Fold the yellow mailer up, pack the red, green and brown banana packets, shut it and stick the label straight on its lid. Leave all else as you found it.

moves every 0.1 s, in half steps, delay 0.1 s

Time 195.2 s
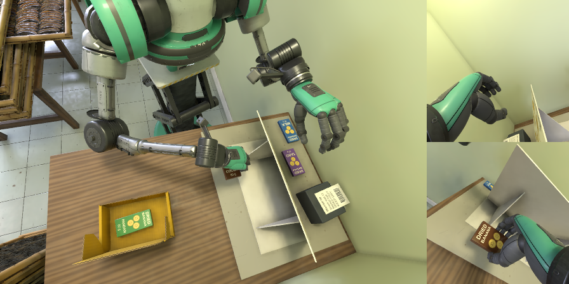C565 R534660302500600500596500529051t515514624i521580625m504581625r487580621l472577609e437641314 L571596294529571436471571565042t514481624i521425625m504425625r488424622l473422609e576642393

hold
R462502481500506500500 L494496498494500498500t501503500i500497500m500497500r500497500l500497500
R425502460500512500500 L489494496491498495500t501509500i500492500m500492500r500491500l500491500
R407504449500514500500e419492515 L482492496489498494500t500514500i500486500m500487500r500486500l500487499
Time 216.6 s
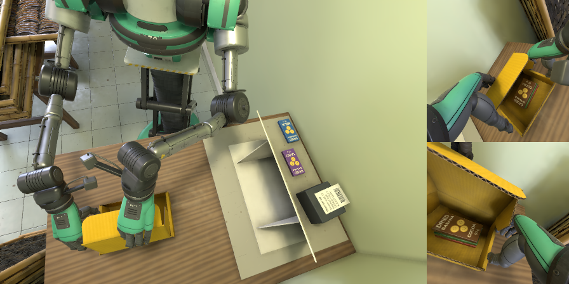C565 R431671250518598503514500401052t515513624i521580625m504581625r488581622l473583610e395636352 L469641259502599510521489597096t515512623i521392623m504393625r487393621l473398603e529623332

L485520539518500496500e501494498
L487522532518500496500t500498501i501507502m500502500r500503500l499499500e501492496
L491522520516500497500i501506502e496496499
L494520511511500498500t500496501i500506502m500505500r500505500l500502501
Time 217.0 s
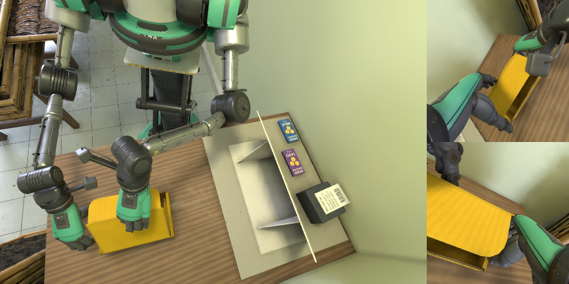C565 R431671250518598503514500401052t515513624i521580625m504581625r488581622l473583610e395636352 L466645267505597522520477595096t515512623i521395624m504394625r488394621l472397603e529622332

L495514502506500500500t500493502i500506502m500501500r500507500l500505502
L496512499504500499500t500489502i499507501r500504500l500503502
Rt497501501 L497512497t500489502i500507501m500500501e501494498
L499510496503500499500t500491501m500501500r500502500l500501501e503492497
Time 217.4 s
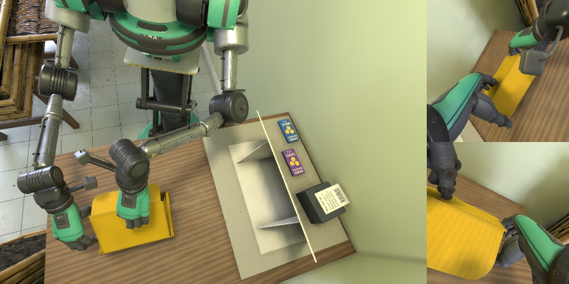C565 R431671250518598503514500401052t515513624i521580625m504581625r488581622l473583610e395636352 L465647268506596526520473594089t515502626i521401626m504396625r488401621l472400605e528623332

L499510496504500499500t500493501i500505501m500502500l500502501e501494498
L499510496t500497500m500502500r500503500l500502501
Rt497500500 L498510495t500495500i500505501m500502500l500502501
L498510495t500499500i500502500
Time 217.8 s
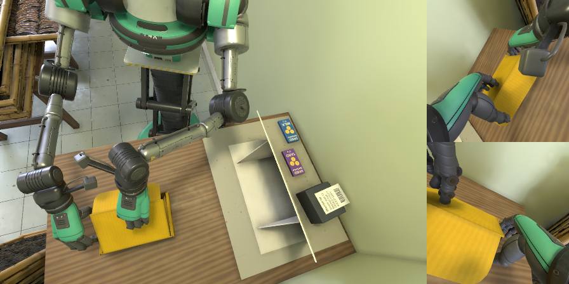C565 R431671250518598503514500401051t515514625i521580625m504581625r488581622l473583610e395635352 L465649268506596528520472594077t515494626i521406626m504398626r488403621l472402606e528621331

L497510497t500497500i500503500m500502500r500501500
Rt497500499 L497510497t500500499i500501500r500502500l500501501
L498510495t500497500i500502500m500502500
L498510495t500500499r500502500l500502501
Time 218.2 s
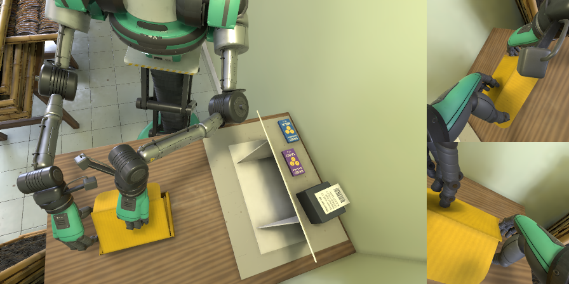C565 R431671250518598503514501401052t515513624i521580625m504581625r488581622l473583610e395635352 L464650267506596528520472594072t515492626i521409627m504400626r488405621l472404607e527622331

L498510495t500496500i500503500m500503500r500503500l500502501
L498510495t500499500i500501500m500502500
Ri500501500 L498508495500500500500t500495500i500503500m500503500r500503500l500503501
L497508497t500499499i500502499r500503500
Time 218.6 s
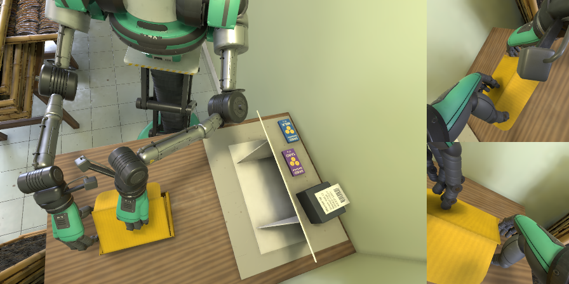C565 R431671250518598503514500401052t515513624i521580625m504581625r488581622l473583610e395636353 L464652267506596528520472594067t515489626i521411626m504403626r488408621l472406608e527622331

L497510497t500496499i500503500m500503500
L497508497500502500500t500495499i500505500m500504500r500503500l500502501
Lt500493499i500507500m500507500r500506500l500505501
L499504497500500500500t500493499i500507499m500507499r500506500l500507501
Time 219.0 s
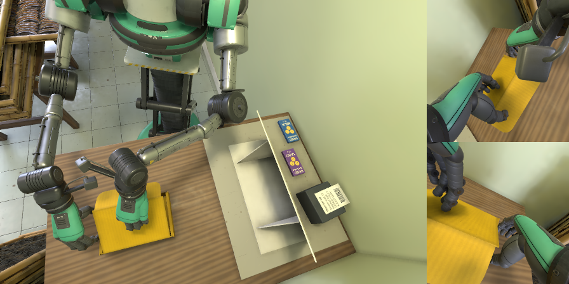C565 R431671250518598503514500401052t515513624i521580625m504581625r488581622l473583610e395636353 L464653266506596527521472594059t515484625i520414626m504407626r488411621l472409608e527623332

Rt497501501 Lt500493499i500509499m500507499r500507500l500507500
Lt500493499i500510499m500507500
Lt500508500i501501500m500507500
Li501499500
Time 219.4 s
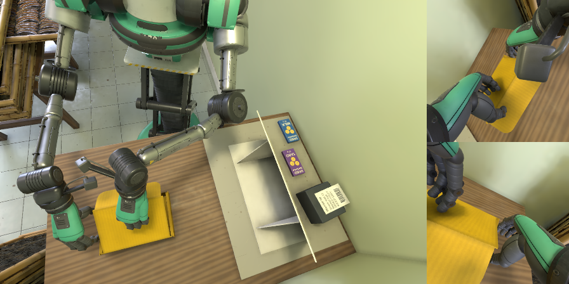C565 R431671250518598503514500401052t515513625i521581625m504581625r488581622l473583610e395636352 L464653266506596527520473594042t515476624i520422625m504416625r488419621l473417609e527623332

hold
Li501498500e482520509
Le466534518
Le459536522
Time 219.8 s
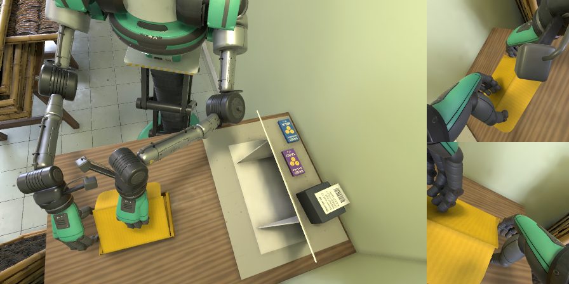C565 R431671250518598503514500401052t515513625i521581625m504581625r488581622l473583610e395636352 L464653266506596527520473594052t515487624i521420625m504419625r488419621l472417609e525624332

Le457532521
Rt497500499 Le454530522
Le462522519
hold
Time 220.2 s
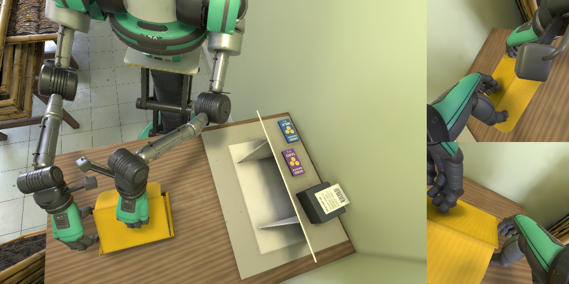C565 R431671250518598503514501401052t515513624i521581625m504581625r488581622l473583610e395636352 L464653267505596527521473594052t515487624i521419625m504419625r488419621l472417609e517631337

hold
L501502498498500499500
L502504501487500502500i499500500e521520512
Rt497501501 L502506507473500505500e545534522
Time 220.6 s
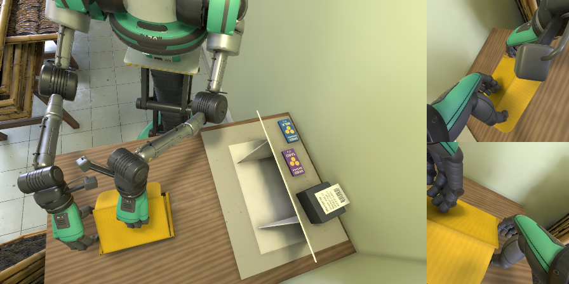C565 R431671250518598503514500401052t515513624i521580625m504581625r488581622l473583610e395636353 L464653266505597525520474594052t515487624i522419625m504419625r488419621l472417609e514633338

L501508511466500507500e561536527
L501508511464500507500i500501500e564532528
L500510513466500507500i500502501e554532533
L500510513466502507500e543536540
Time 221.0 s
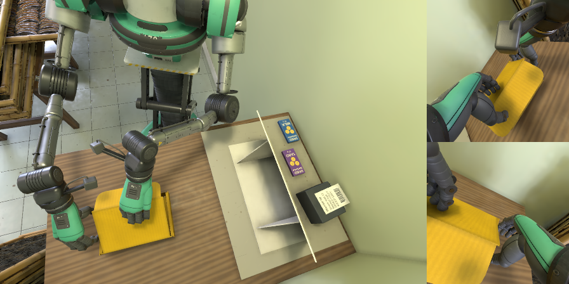C565 R431671250518598503514500401052t515513625i521581625m504581625r488581622l473583610e395636352 L464654268500600500521500598053t515487624i521418625m504419625r488419621l472417609e525639343

L501510511466502507500i500503500e530540548
L501512509466500507500e527538551
L502516501468500508500i501502500
L503520491470500507500
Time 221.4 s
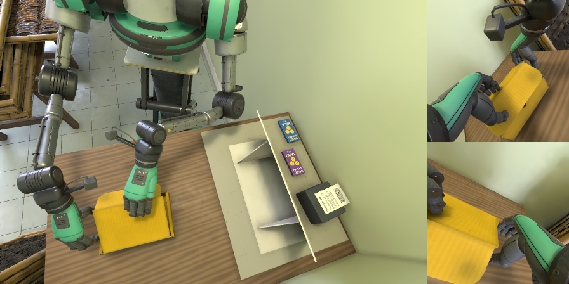C565 R431671250518598503514500401052t515514625i521581625m504581625r488581622l473583610e395636352 L464656270495597475521526594052t515487624i521420626m504419625r488419621l472417609e533647353

L505522480t500499501i500499500
L505520472500500500500
L506516464514500496500
L505514466518500496500
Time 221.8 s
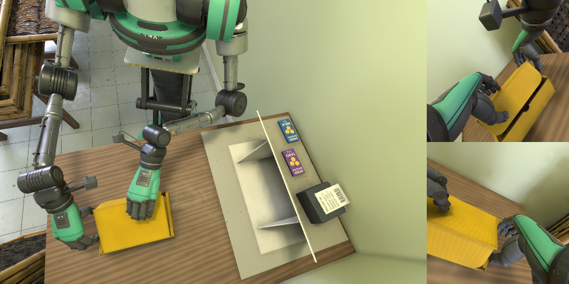C565 R431671250518598503514500401052t515514625i521581625m504581625r488581622l473583610e395636352 L465660266493594468520533592054t516489625i521420626m504419625r488419621l472417609e536649357

Rt498500499 L503514480t499496500
L502516494496500501500
L501518503489500502500t498495500
L501520504487500502500
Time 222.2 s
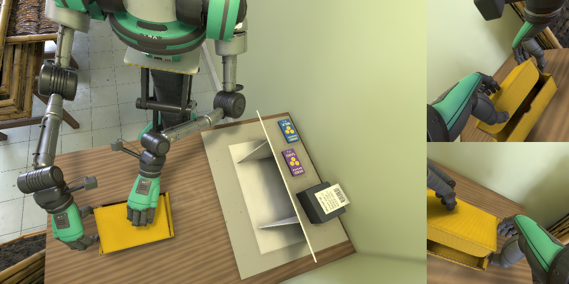C565 R431671250518598503514500401052t515513624i521581625m504581625r488581622l473583610e395636353 L465662263494596471521529593054t516489625i521420626m504419625r488419621l472417609e534648354

Ri500499500 L499520504489500502500t499497499r500502500l500502500
L499520504491500501500t500494499i500504500m500501500r500506500l500506500
Rt497500501 L499518504494500500500t500490499i500507500m500503500
L499516504t500492500i500506500m500502500
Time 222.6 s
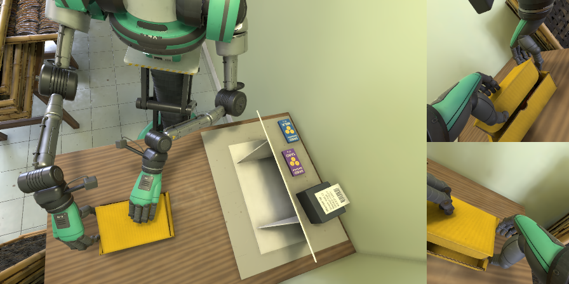C565 R431671250518598502514500401052t515513624i521581625m504581625r488581622l473583610e395636353 L465665265493593465520536591053t516488624i521419626m504420625r488422621l473421609e536650358

L497512503500500500500t500494500i500504500
hold
Lt500497499
Lt500498500i500503500m500501500
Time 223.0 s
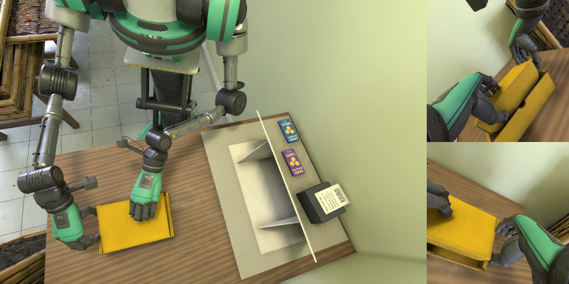C565 R431671250518598503514500401052t515513624i521580625m504581625r488581622l473583610e395636352 L465666265493593463520537591052t516487625i521419626m504420625r488425621l473423609e536651360

Lt500499500m500499500
R496514501t499504500i500496500m500496500r500496500l500497500 L499506497504500499500i500502500m500499500
R492500499t500510500i500490500m500490500r500490500l500491500 L500506500509500499500t500498500i500501500m501500500
R478484501t500511500i500488500m500488500r500488500l500490500 L501504503514500496500t499499500i500499500m500499500r500498500l500498500
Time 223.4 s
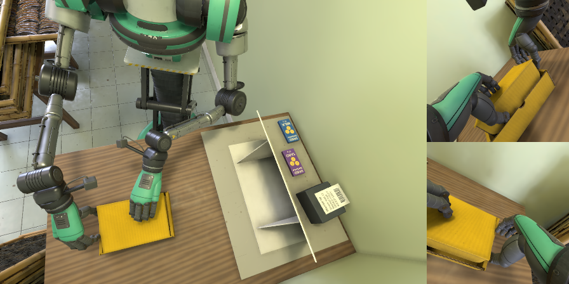C565 R431671250518598503514501401049t515515624i521578625m504579625r488579622l473581610e395636352 L465667266493593465520536591056t516490625i520418626m504419625r488425621l473423609e536651360

R456460510t500511500i500488500m500488500r500488500l500490500 L501504504516500495500t499500500i500498500m500498500r500497500l500497500
R445448526497496501500t500510500i500488500m500488500r500488500l500490500 L501504504518500496500
R451454538493484502500t500510500i500495500m500495500r500495500l500489500 L500504506518500498500t499501500i500498500m500498500r500497500l500497500
R469466547490474503500t500503500i500495500m500495500r500495500l500495500 L500504506516500497500t499505500i500495500m500495500r500492500l500493500
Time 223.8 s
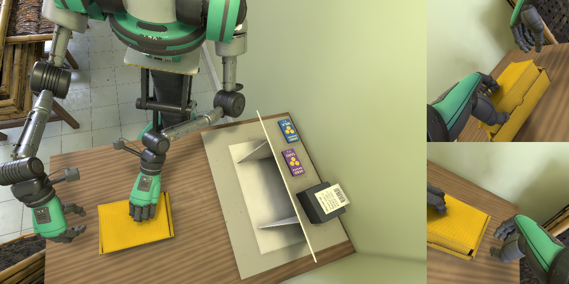C565 R422663254517599502516499401020t515528625i521563626m504563625r488564622l473568610e389636355 L465667267495597476520525595060t516491625i520415626m504416625r488422621l473420609e534650357

R486478546488470504500t500503500m500497500r500497500l500496500 L500504506516500497500t499507500i500491500m500491500r500487500l500489499
R500488544488468504500t500503499m500498500 L500504506520500496500t499504500i501494500m500493500r500490500l500493500
R504492544488466504500t501516495i500491497m500496498 L500508506528500493500t500503499i501493499m500493500r500493500l500495500
R504492544488466504500t500501500i500499500m500499500 L496510505534500493500t500502500m500496500e479474463
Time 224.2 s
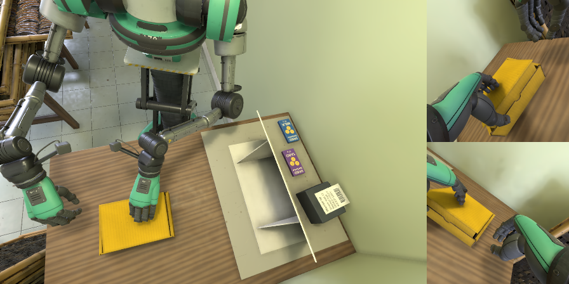C565 R419658264513599496538491408011t515533624i521560625m504560625r488560622l473562610e380638363 L465668269497599488521512597074t515497625i521407626m504408625r488410621l472410609e532648354

R502492543489468502500t501506498i500496499m500497499 L494512504536500493500l500497499e485466457
R502492545489468502500t499493502i500504501m500501501 L496514507532500494500t500501500i500502500e490466461
R503490546488466504500 L496514507525500494500i500504501m500502501e493474472
R503492539490472503500 L498512506516500497500m500503501e495482484
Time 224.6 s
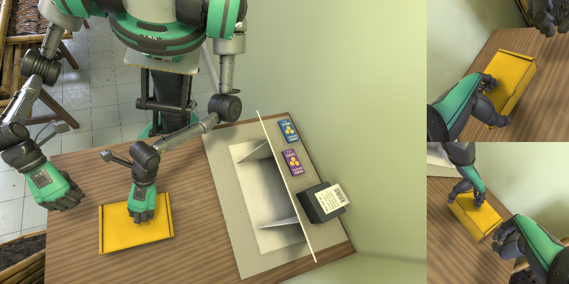C565 R420657273512599490559485421005t515537623i521557625m504558625r488560622l473562610e374640370 L464670271503599512521488597079t515498625i521405625m504403624r488408621l473407608e529642346

R502496520496484501500t500498501 Li500502500m501505502
Li500502500m502507502
L501518504m502508502
R501502498 L501518504507502498500m502509502
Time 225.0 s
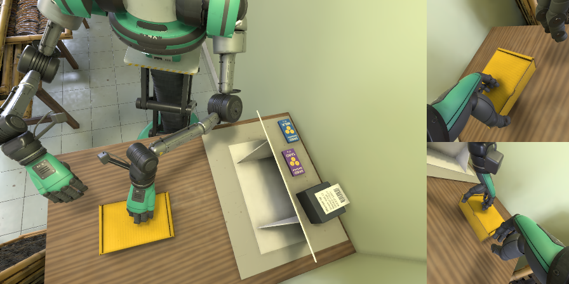C565 R420656277512598487567482428010t515534624i521559625m504559625r488560622l473562610e371639373 L464669271503599514520485597078t515498624i521408625m503402624r488408621l472406608e528639344

Lm502510502
Lm501511502
R492498506500506500500 L499510508506500500500t500505500i500494500m501505502r500494500l500496498
R473494523500518500500 L499492508t500511500i500492501m501498503r500488500l500492496
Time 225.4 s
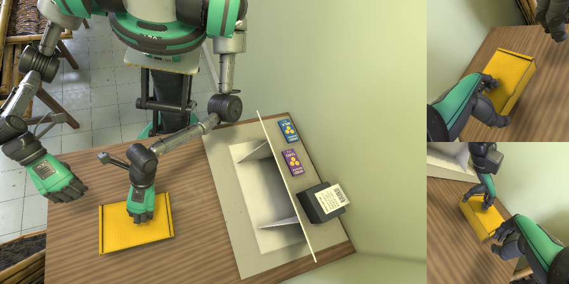C565 R420656277512598487567483428010t515534624i521559625m504559625r488560622l473562610e371640373 L464669271504599514521485597076t515498624i521408625m504405625r488408621l472406608e528639344

R455490538500528500500 L497472509499500502500t500504500i500496500m501501502r500496500l500496498e508490490
R449488544500532500500 L485454512486500504500t500505500i500495500m501495501r500495500l499494497e516496497
R448486546500534500500 L479448518473498505500t500506499i500494498m500490499r500494500l499494497e516506508
R450488546502534501500 L475452523468498506500m499489498
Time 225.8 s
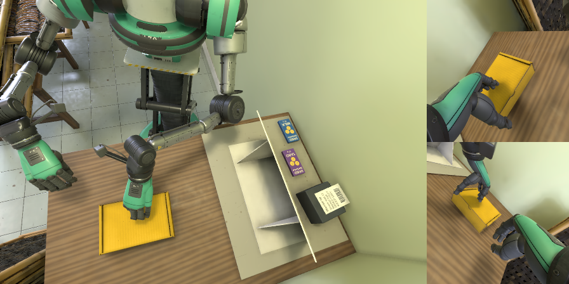C565 R411654284509598485551482416010t515534624i521559625m504559625r488560622l473562610e366640383 L462663273502600508521491597089t515507624i521402627m505403627r488399622l473402606e530639343

R451488545502532501500 L475456523468500506500l499494497
R450490542502532501500 L476456521468498508500
R458490536501528503500 L473458523466498507500
R476494519 L473458523466498505500
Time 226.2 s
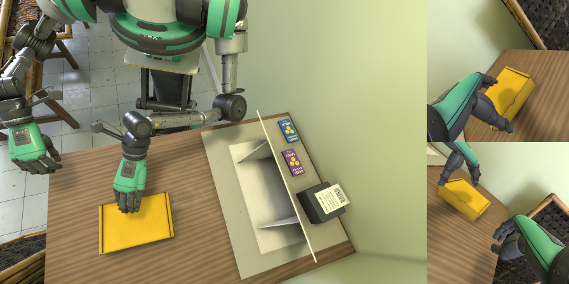C565 R401651294505598483529483406010t515534624i521559625m504559625r488560622l473562610e360639395 L457653277497599484519516597096t515512623i521396625m504394625r488394622l472396602e533641346

R494498506500504500500 L478464520473500505500
L489480509486500504500
hold
R501500498 L501500498500500500500
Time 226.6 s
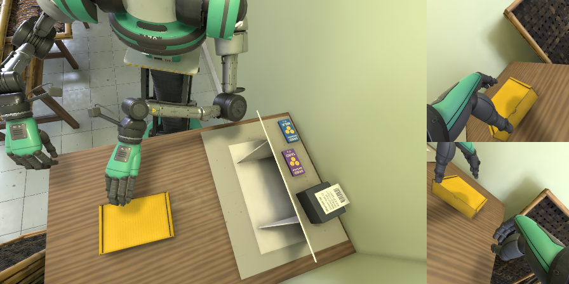C565 R399650296505598483525482405010t515534624i521559625m504559625r488560622l473562610e359638399 L453647279494595468518532593096t515512623i521396625m504394625r488394622l472395602e533643348

hold
hold
Li499498499m500504500
Li497498499m500524497r500515501l501505503
Li496498499m501551479r500544492l503529507
